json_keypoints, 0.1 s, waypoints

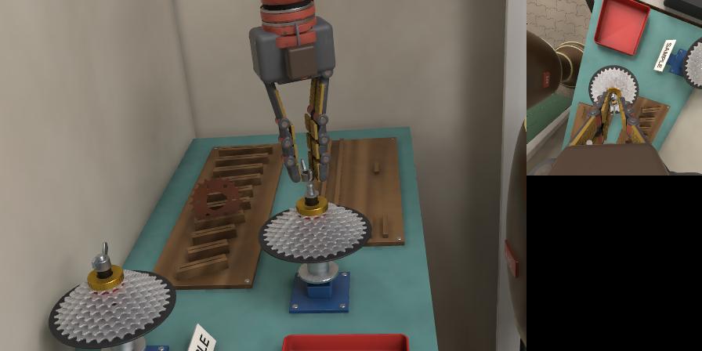R 473 42 195, -1 0 -100, 97 26 -1, 17. Base. Camera 445 867 577, 9 -90 -43, -99 -4 -12
{"arm": {"points": [474.9, 41.9, 314.7, 455.5, 37.4, 194.9, 491.3, 47.1, 194.5]}, "base": [0.0, 0.0, 0.000]}

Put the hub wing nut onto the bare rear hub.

{"arm": {"points": [473.5, 40.6, 309.3, 456.2, 36.6, 189.4, 487.8, 45.2, 189.1]}, "base": [0.1, 0.3, 0.001]}
